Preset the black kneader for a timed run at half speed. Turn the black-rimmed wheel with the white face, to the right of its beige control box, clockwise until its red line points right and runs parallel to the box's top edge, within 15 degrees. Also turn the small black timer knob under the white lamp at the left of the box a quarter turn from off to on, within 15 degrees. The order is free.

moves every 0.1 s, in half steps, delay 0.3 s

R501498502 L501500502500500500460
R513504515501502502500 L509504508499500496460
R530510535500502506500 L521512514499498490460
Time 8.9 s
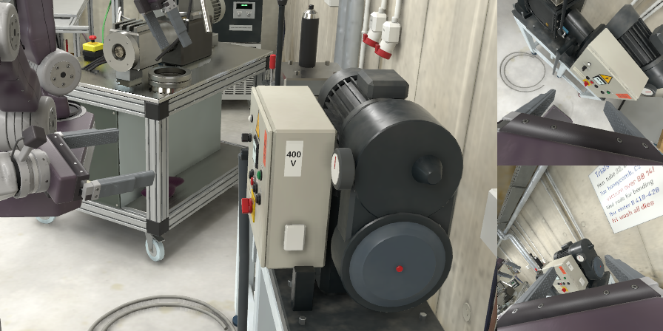C523 R457612522579507561558527423110e400564527 L458611702543590501554474420110e380547661

R550516560499504511500 L536522522499498482460
R566520578500506513500 L551528530499496475500
R575524586498506515500 L557534537497496471500
R575526588498506515500 L559538541497496470500
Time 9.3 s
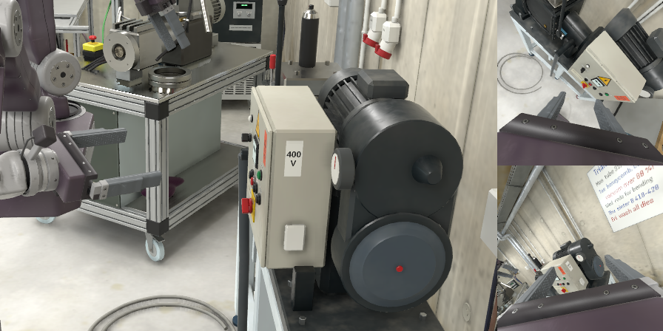C523 R462614527579510560555530422110e403561531 L461613704550587500553470421036e382547662

R575528586498506515500 L555542544499494471500
R573528586500506515500 L553546542499494471500
R572526585501508516500 L550552539500496473500
R574526584499508517500 L545556538501496475500
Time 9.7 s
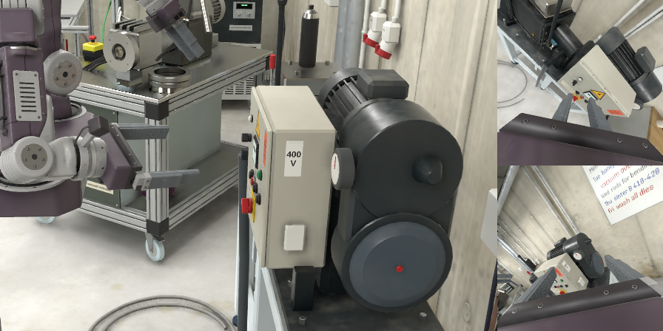C523 R478619545580518557549535420110e410556542 L474621712566575500548458423035e388547668

R574528584498508515500 L540560536499494477500
R574528584500508515500 L537564532499494477500
R572528583500508515500 L535568525499496477500
R572528583500506515500 L531570520500496479500
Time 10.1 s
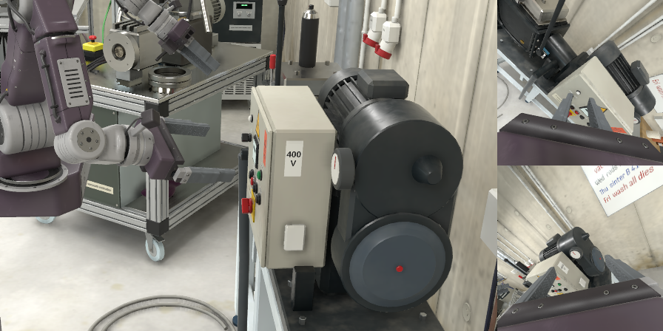C523 R496626565581528552539540418110e417553552 L484634720579561501541448425035e399549681

R573530580500506515500 L525572513500496479500
R573530580500508515500 L521574508500496479500
R573530580500508515500 L517576501499496477500
R573530580500508515500 L515574493499496477500
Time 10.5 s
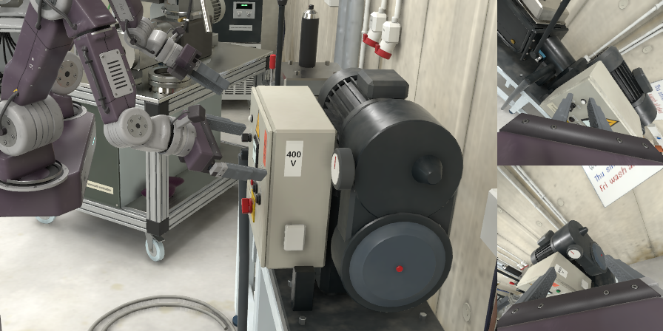C523 R510631580579535549532544416110e425554561 L490648723586551502536443426035e412558697

R575530580500508515500 L510572484501496475500
R574530578500508515500 L507570475500494473500
R574534576500506515500 L505560469498494473500
R575536575500506513500 L504548465498496473500
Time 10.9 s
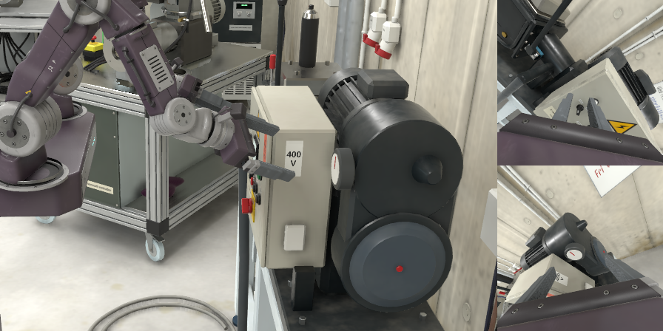C523 R526638597577544545523547415110e435557570 L494663722593536504528437428035e424576712

R576538571500508513500 L505528461499496471500
R577542566500508515500 L507510462499496471500
R571544553501506510500 L519498473499496477500
R560540538 L534496487498498488500
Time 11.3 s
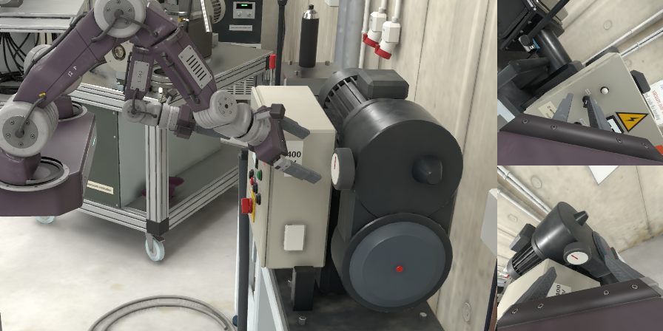C523 R542647613574552542514549414110e446566579 L495674716598518507518431429035e435599718

R548532525500502500500 L538496495
R534524517 L533496498499500498500
R524514509 L521498500
R515508508 L513500500
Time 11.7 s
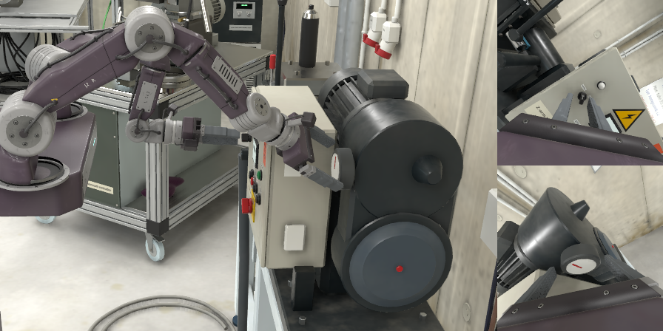C523 R556656622572556540509550414110e456578585 L503674712599508508511429430035e442606713

R508504504
hold
hold
hold
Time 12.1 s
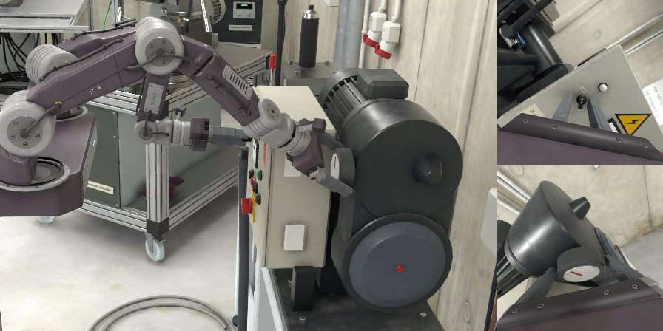C523 R559658624573556540509550414110e459583586 L505674713599507509511429430035e443606711

hold
hold
R497496497 L497496497
R495496497
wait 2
R497498497
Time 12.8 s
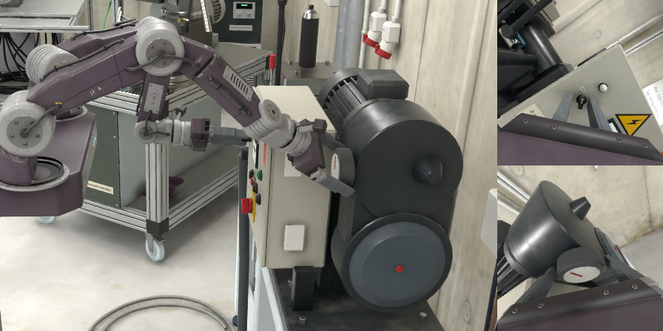C523 R560658624573556540509550414110e459583586 L505674712599507509511429430035e443606711

L497496497
R498496494500500500460 L498494494502500499465
R498496494500500500460 L498494494
R497498497500500500460 L497496497500500500500
R497498497500500500460
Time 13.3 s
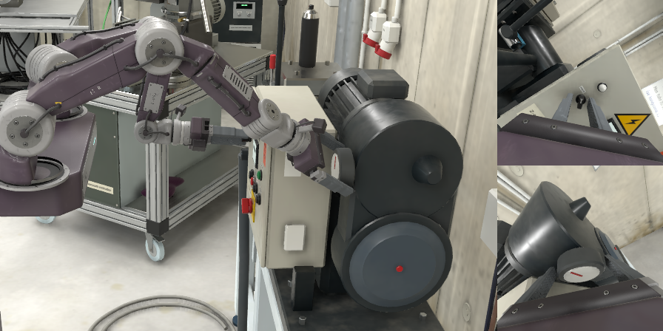C523 R559658623573556540509550414109e459582586 L505674712599507509511429430024e443606711

R496498499502500499490 L497496497502500499500
R496498499511500501490 L497496497509500501500
R496498499520500502490 L497496497520500502500
R496496499530500503500 L497496497528502504500
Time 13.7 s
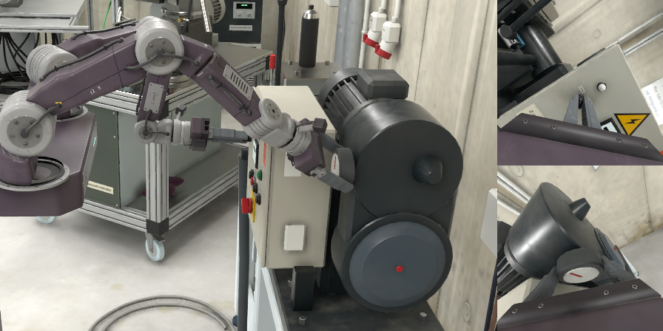C523 R560658623573556540509550414091e459582586 L505674712599507508511430430010e443606711

R496496501537500503500 L497496497535502504500
R496496501539500505500 L497496497537502505500
R496496501539500505500 L497496497537502505500
R496496501539500505500 L497496497537502505500
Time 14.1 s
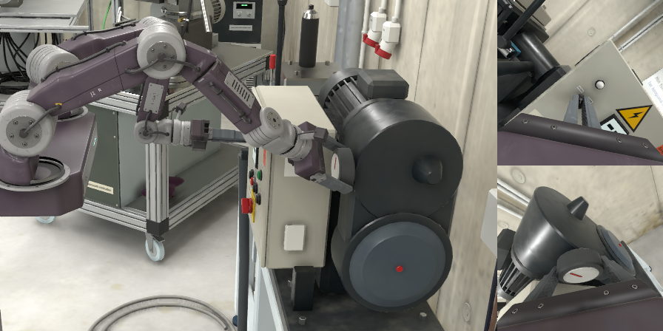C523 R559658623571547552507568427091e461585582 L505674712599507508510447416010e443606712

R496496501537500503500 L497496497537502505500
R496496501537500503500 L497496497537502505500
R496494501539500505500 L497496497537502503500
R496494501539500505500 L497496497539504503500
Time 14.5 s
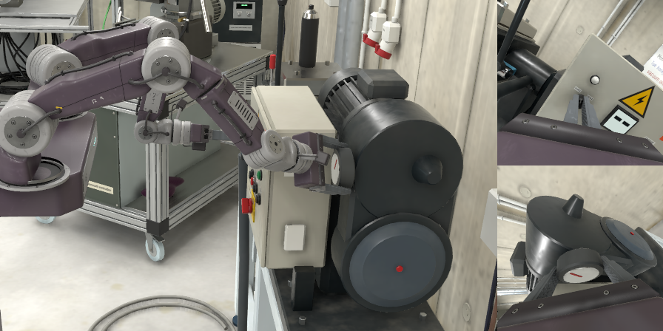C523 R559657624570535562506584446091e464590578 L505674712599507509510468406010e443606711

R496494501539500505500 L497496497539504503500
R496494501539500505500 L497496497537504503500
R496494501537500503500 L497496497537506503500
R496494501537500503500 L497496497537506503500
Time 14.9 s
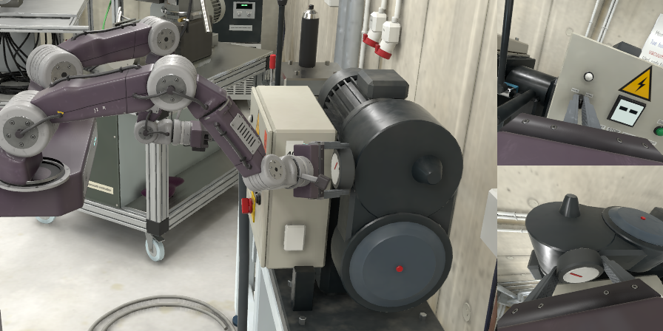C523 R559657624569516570502597475091e467598575 L505674712599507510510499401010e444606711

R496494501539500505500 L497496497537506503500
R496494501539500505500 L497496497537508503500
R496492501539500505500 L497496499539508503500
R496492501539500505500 L497496499539508503500
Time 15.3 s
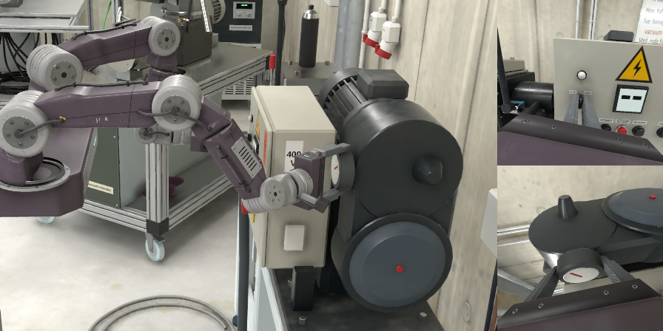C523 R559657624569501572500600499091e469608574 L505674712599508511509523403010e444606710

R496492501539500505500 L497496499537506503500
R496492499537502503500 L497496499536506501500
R496492499537502503500 L497496499536506501500
R496492499532500503500 L497496499530506501500
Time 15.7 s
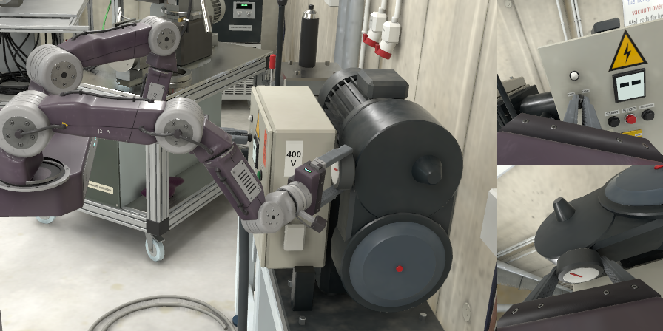C523 R559656624569483570497596527091e470620575 L505674712599508510505548413011e444606710

R496492499524500503500 L497496499523506501500
R496494499513500502500 L497496499513506500500
hold
hold
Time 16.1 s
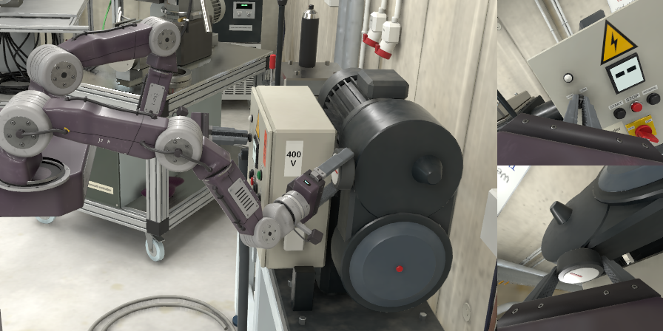C523 R559656624570469564495588548091e469629578 L505674712599507511503567426011e444606710

R496494501500500500519 L497496499500504500524
hold
hold
R497500499
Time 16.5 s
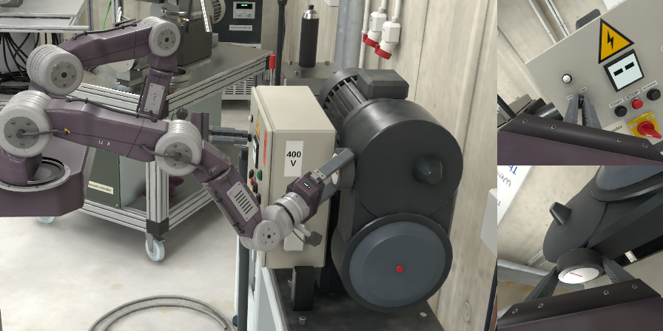C523 R559655624570468564495587549105e469629578 L505674712599507510502568427018e444606710

R496502495 L496498499
R486506483 L480498498
R470512471 L462496493
R454516460 L443494490
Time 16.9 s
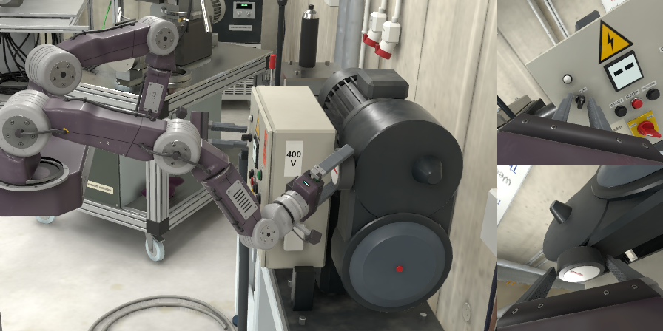C523 R559655624570468564495587549110e469629578 L505674712599507509501568427035e443606711

R443520451 L429492493
R440522447 L424492492
R442524447 L426494491
R450522455 L437494492499500498500
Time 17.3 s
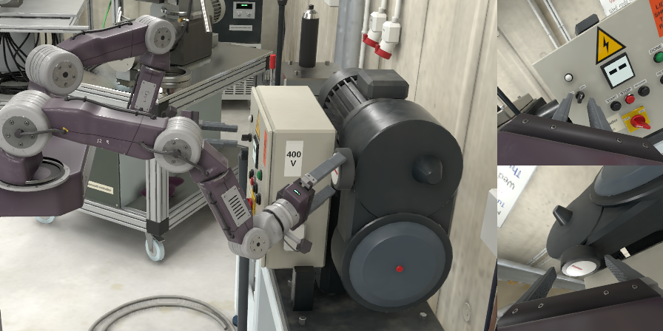C523 R551659616571469563494587549110e469626573 L494673711599508509501568427035e438606717

R462516466 L452494494
R477508480 L474496496
hold
hold
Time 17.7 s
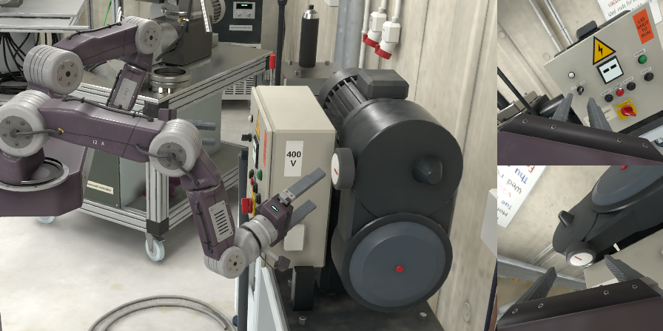C523 R541663607571469563494587549110e469626566 L481672710599507509502568427035e429610726

hold
hold
hold
L496498499
